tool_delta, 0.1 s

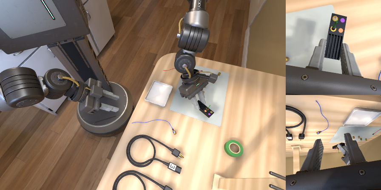R -144 488 251, 67 74 4, -6 0 100, 40. L 198 569 275, 37 81 -45, -76 -1 -65, 27. Camera 636, -7 86 50, 100 8 0

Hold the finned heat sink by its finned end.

R500500500 L506486507512501484473
